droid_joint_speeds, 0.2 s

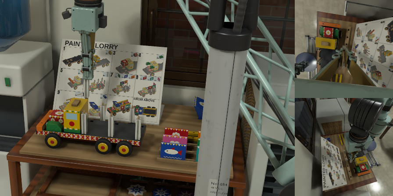R joints -41 48 63 0 67 131, 771 636 229, 2 2 -100, 100 0 2, 4. Torso joints 154. Camera -606 243 756, 91 12 -40, 15 -99 4

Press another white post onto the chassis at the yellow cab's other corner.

[0.01, -0.33, 0.38, 0.00, -0.05, -0.01, 1.00, 0.000]
